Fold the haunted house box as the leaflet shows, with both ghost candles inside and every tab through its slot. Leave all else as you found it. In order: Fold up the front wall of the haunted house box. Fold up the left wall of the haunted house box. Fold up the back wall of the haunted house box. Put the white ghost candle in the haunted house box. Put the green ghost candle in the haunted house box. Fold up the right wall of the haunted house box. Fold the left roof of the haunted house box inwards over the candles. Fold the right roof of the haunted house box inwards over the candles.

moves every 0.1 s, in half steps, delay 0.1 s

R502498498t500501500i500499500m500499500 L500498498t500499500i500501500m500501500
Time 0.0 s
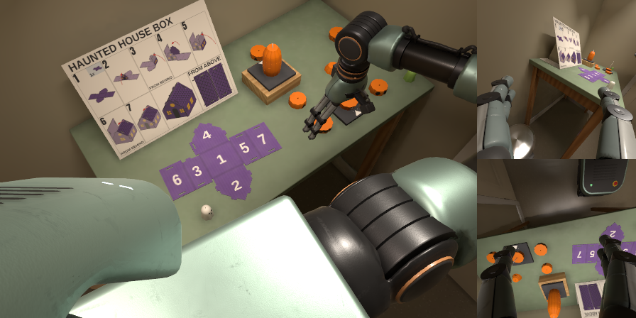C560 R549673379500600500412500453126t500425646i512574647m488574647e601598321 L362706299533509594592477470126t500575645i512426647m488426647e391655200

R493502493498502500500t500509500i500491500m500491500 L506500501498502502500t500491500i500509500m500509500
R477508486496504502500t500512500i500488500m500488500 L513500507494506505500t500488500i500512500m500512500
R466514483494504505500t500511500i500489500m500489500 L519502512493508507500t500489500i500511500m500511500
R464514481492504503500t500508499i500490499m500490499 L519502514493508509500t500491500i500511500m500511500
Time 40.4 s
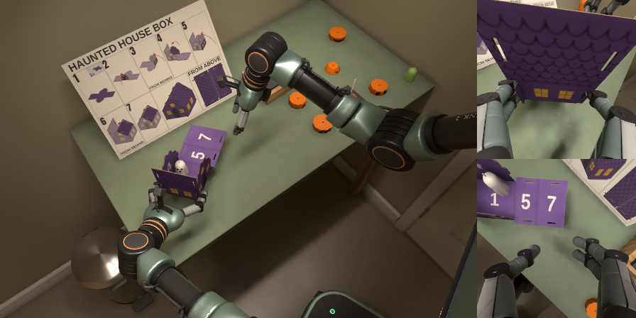C560 R497694397473596499510504599050t500466645i512533647m488533647e577654352 L458705348524553582597494476093t500552646i512442647m488442647e504649254

R595508554503492492500 L510494501500504500500
R595508554503492490500 L510496501
R595508554503490490500 L510494501500504500500
R595508552503490492500 L510496499
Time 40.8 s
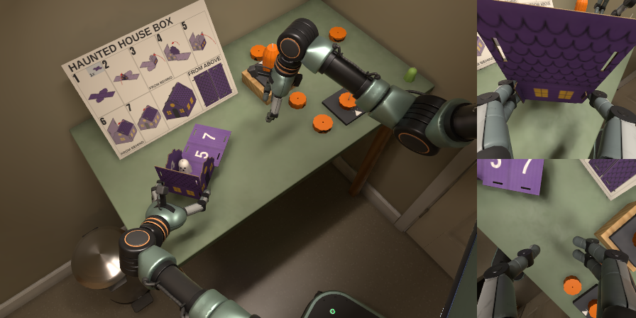C560 R517696408479598500504501600050t500466645i512533647m488533647e592654361 L459705349526553581596494473093t500552646i512442647m488442647e504648254

R599508551503490492500 L508496499
R597506548503490492500 L510496499502502500500
R597506548503490492500 L510494501502504500500
R600508545503492492500 L510496499500504500500
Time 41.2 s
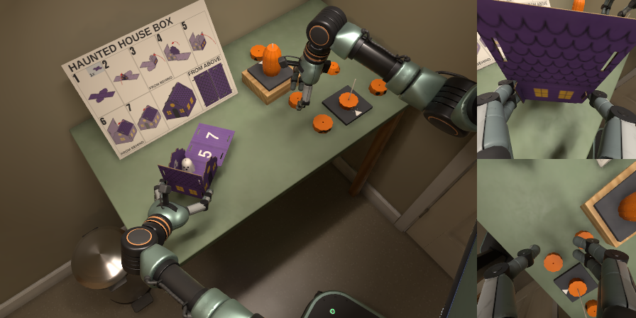C560 R535698418484599501497499600050t500466645i512533647m488533647e605651367 L461704349527553581596494472093t500552646i512442647m488442647e504649254

R602508543503492492500 L508496499500504500500
R604508539503490492500 L510496499500504500500
R604506537503490492500 L510494499
R606508537503492492500 L510496499500504500500
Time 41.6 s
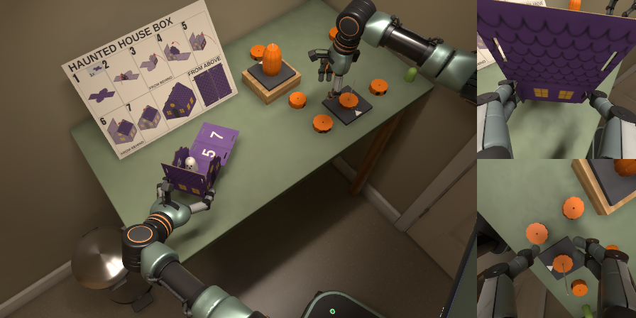C560 R557700427490599502490497600050t500466645i512533647m488533647e621644373 L462704350529553580595494469093t500552646i512442647m488442647e504648255

R604508537503492492500 L510496499
R602508535503492492500 L508494499502504502500
R602506535503492490500 L508498499
R604506535503492490500 L508496499500504500500
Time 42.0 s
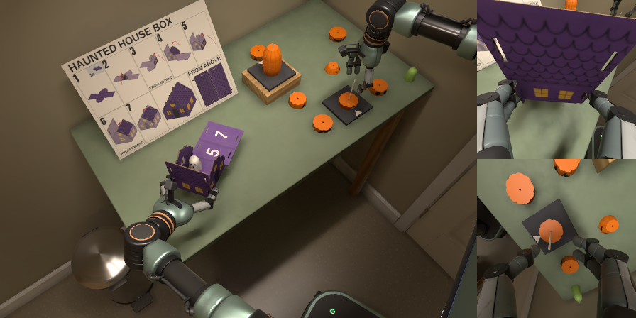C560 R579703435496600503484496599050t500466645i512533647m488533647e636633377 L464704351531553579594495467093t500552646i512442647m488442647e505648256

R604508537505494491500 L508496499
R600508539505494491500 L510496499500504500500
R598506541503494492500 L510496499
R598506545503494490500 L510496501500504500500
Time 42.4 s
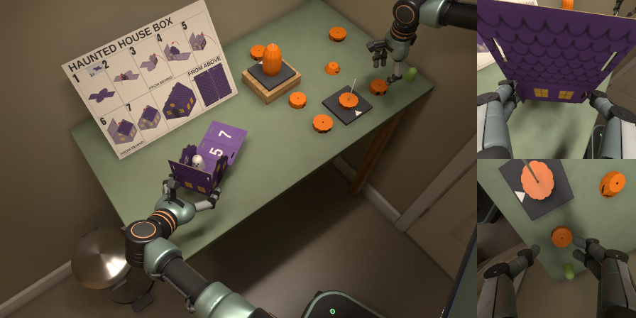C560 R603705445503600506478495598050t500466645i512533647m488533647e646620380 L466703351533553578593494464093t500552646i512442647m488442647e505648256

R601508547505494490500 L510496501
R597508548505494490500 L510496501502504500500
R590506546505494491500 L508496499502504500500
R559504527 L506496497
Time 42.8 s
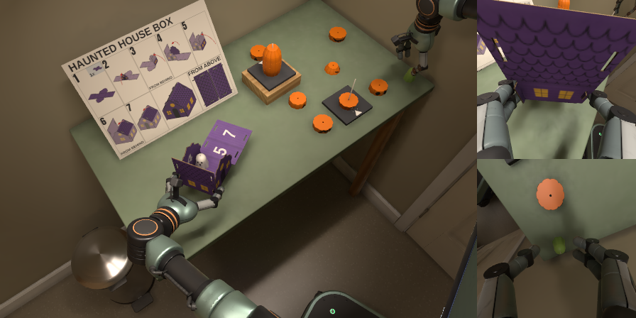C560 R621707454509599509474494596050t500466645i512533647m488533647e646618381 L468703352535553577592494462093t500552646i512442647m488442647e505648257

R521500506502498498500
R502496496
hold
hold
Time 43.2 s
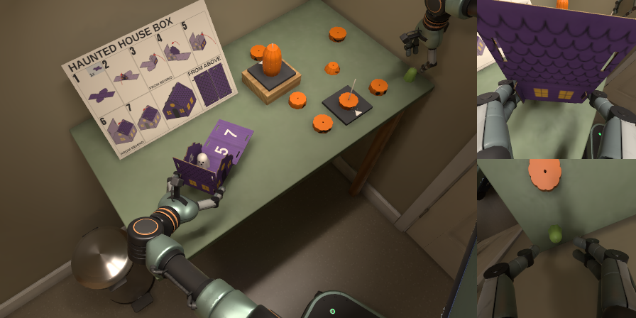C560 R626708457510599510473493596050t500466645i512533647m488533647e645619381 L468703352536553577592494461093t500552646i512442647m488442647e505648257

hold
L502496498
R500496496 L502496496i500508501m500519500
L502496496
hold
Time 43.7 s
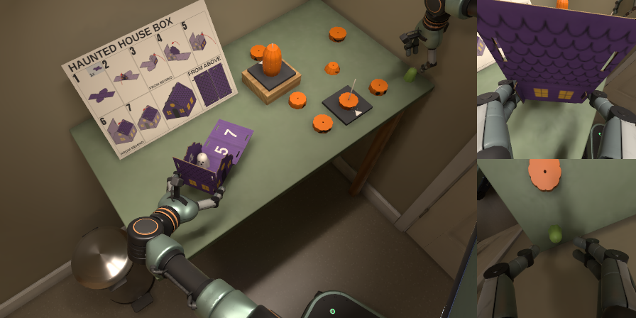C560 R626708457510599510473493596050t500466645i512533647m488533647e645619381 L468703352535553577592494461093t500552646i512442647m488442647e505648257

hold
R504532500500506500500t500505500i500495500m500495500
R506566501498512502500
R502568498t500505500i500495500m500495500
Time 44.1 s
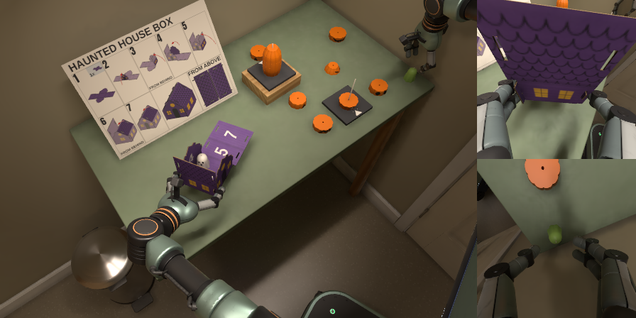C560 R626712457510599509476494597047t500467646i512531647m488532647e643622381 L468703352535553577592494462093t500552646i512442647m488442647e505648257

R502542500t500505500i500495500m500495500
R504530498t500505500i500495500m500495500
R504524498t500505500i500495500m500495500
R502514498t500505500i500495500m500495500
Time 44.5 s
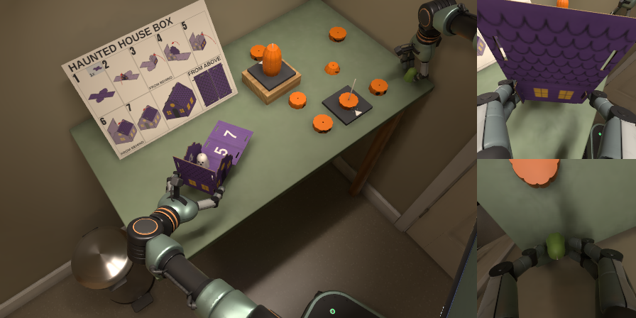C560 R627723458510599508478494597034t500474646i512525647m488525647e631631381 L468703352535553577592494462093t500552646i512442647m488442647e505648257

Rt500505500i500495500m500495500
Rt500505500i500495500m500495500
R502496496t500505500i500495500m500495500
Rt500501500i500495500m500495500
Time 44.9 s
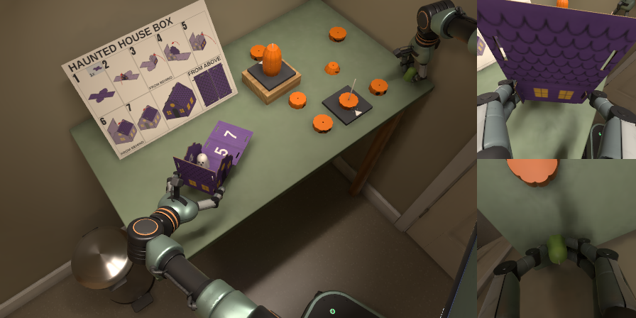C560 R627724458510599508478494597025t500479646i512520647m488520647e630632381 L468703352536553577592494462093t500552646i512442647m488442647e505648257

Rt500503499i500498499m500498499
Rt500508497i500494498m500495498
Rt500514495i500492497m500492497
R500492496t500514495i500490497m500491497
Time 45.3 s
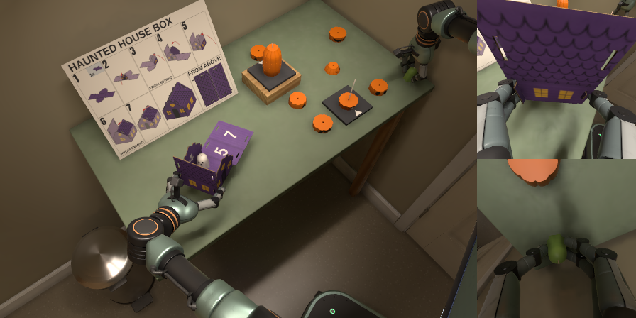C560 R627724458510599508478494597022t500480645i512519647m488519646e630632381 L468703352536553577592494462093t500552646i512442647m488442647e505648257

R500472496t500514495m500490497
R497448494500502500500i500489496
R472436478498504500500
R444432459496506498500
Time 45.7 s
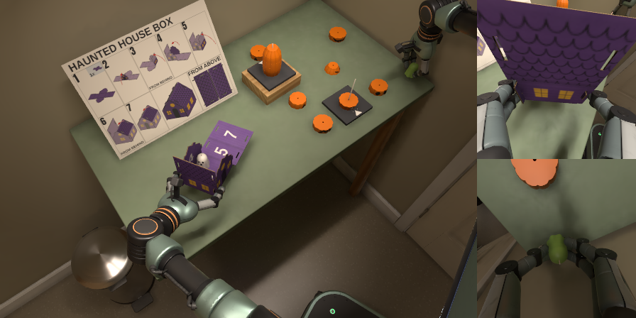C560 R626717458510599508479494598022t500480645i512519647m488519646e635629380 L468703352536553577592494461093t500552646i512442647m488442647e505648257

R427434446494508499500
R423434445494510501500
R421436443494510501500 L500498496
R423440443494510501500
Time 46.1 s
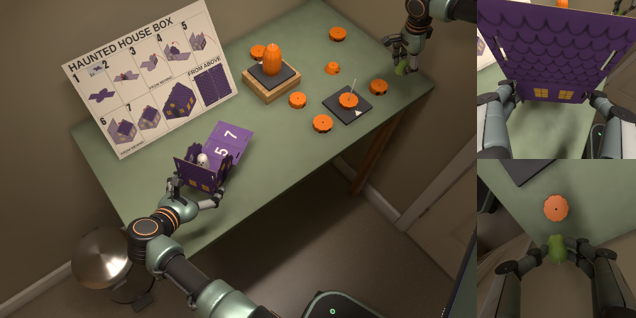C560 R610704447511599504484497599021t500480645i512519646m488519646e644620381 L468703352536553577592494461093t500552646i512442647m488442647e505648257

R420442441494512501500 L502498496
R418446439494512501500
R414456437494512501500
R414468437496514500500
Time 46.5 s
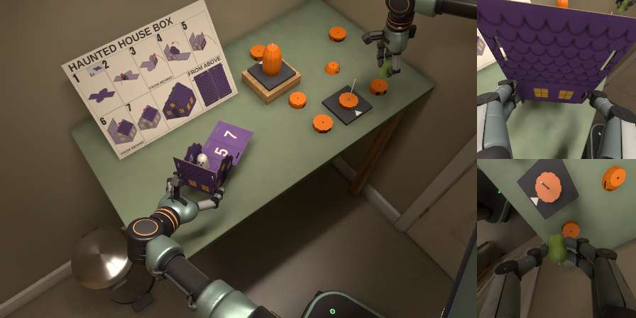C560 R591692434512599499494502600021t500480645i512519646m488519646e643619382 L468703352536553577592494462093t500552646i512442647m488442647e505648257

R408480438496514502500 L502498496
R406494442498514502500
R401506447500516504500 L502498496
R400512455502516504500
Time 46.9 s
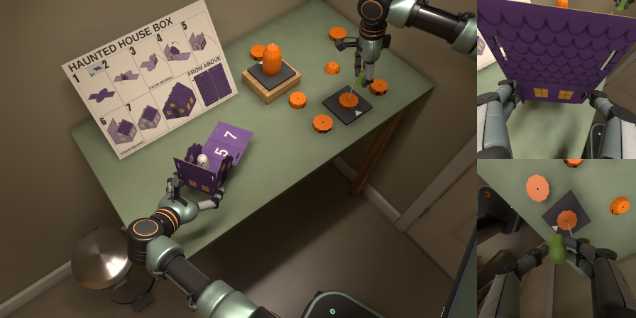C560 R571691422510599497505503600021t500480645i512519646m488519646e630636377 L468703352535553577592494462093t500552646i512442647m488442647e506648257

R394512461502516504500 L499498494
R393508467502514502500
R391502470504514502500 L502498496502502498500
R391498470504514502500
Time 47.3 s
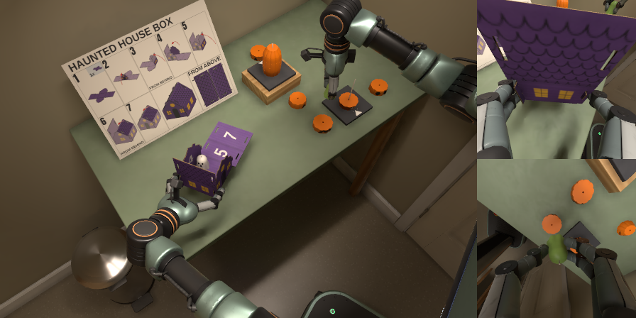C560 R551693416508600497514502599021t500480645i512519646m488519646e612647371 L468703351536553577592494461093t500552646i512442647m488442647e505648256

R393494467504512502500
R392490461504512502500 L502496496
R396488455504510500500
R399490449504510500500 L501498494
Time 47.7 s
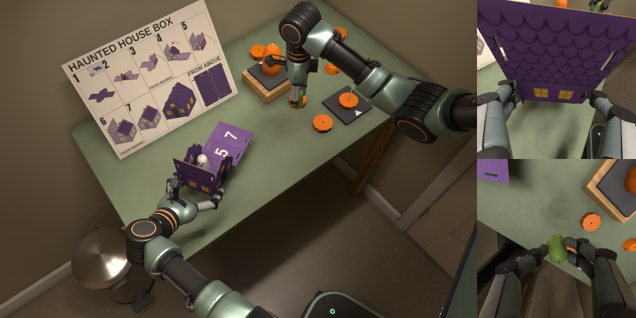C560 R525692409507600499524500597021t500480645i512519646m488519646e583651362 L468703351537552577592494461093t500552646i512442647m488442647e505648257

R400492441504510498500
R408494436504510498500
R409494430504510498500
R415498425502510498500
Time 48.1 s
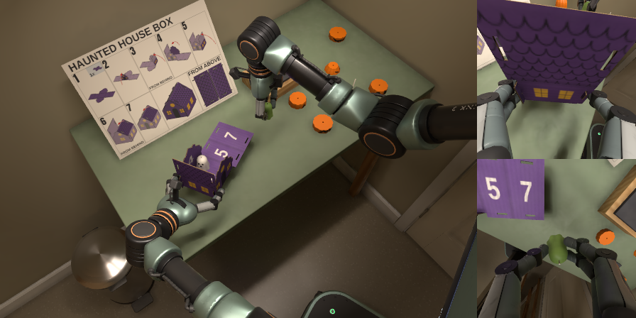C560 R505691396509600500531497595021t500480645i512519646m488519646e564647351 L468704351537552577592494461093t500552646i512442647m488442647e505648257

R419500421502510498500
R422504419502510498500
R424504414502510496500
R428508418502508496500 L502498496502500500500
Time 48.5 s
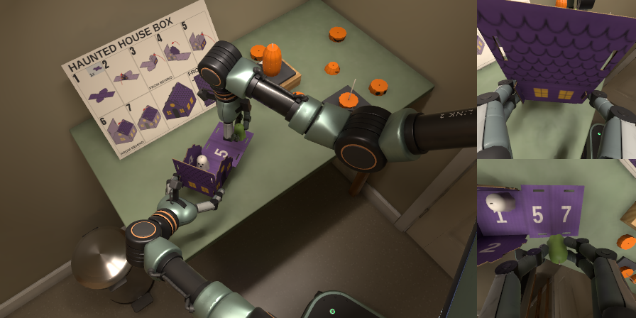C560 R490692382511599500537495593021t500480645i512519646m488519646e554643344 L468704351537552577592494461093t500552646i512442647m488442647e505648257

R448520432
R473536450500502500500
R486544459
R489542465
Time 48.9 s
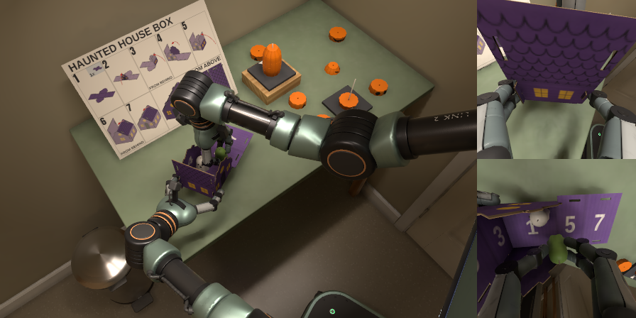C560 R479699368514599501540494592021t500480645i512519646m488519646e545636336 L468704351537551578592494461093t500552646i512442647m488442647e505648256

R494536474
R499526488 L504496498
R502512498
hold
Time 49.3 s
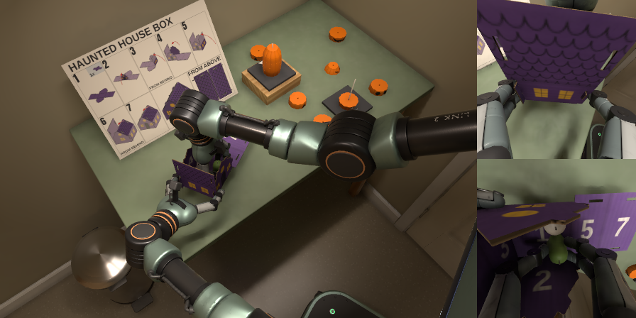C560 R478705365513599501540494592021t500480645i512519646m488519646e544635336 L468704350537551578592494461094t500552646i512442647m488442647e505648256

hold
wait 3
R504498500
hold
R504500500 L504496500
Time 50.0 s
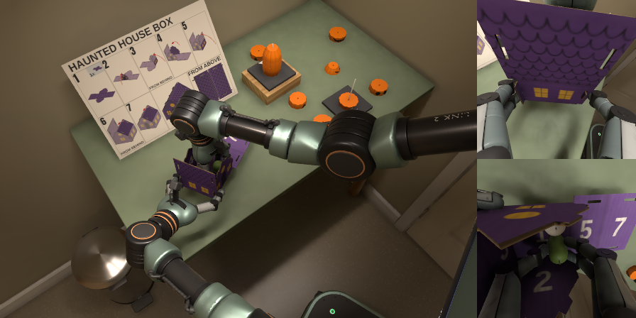C560 R478705365513599500540494592021t500480645i512519646m488519646e544635336 L468704351537551578592494461094t500552646i512442647m488442647e505648256

hold
R504498500
hold
Rt500507497i500494498m500494498
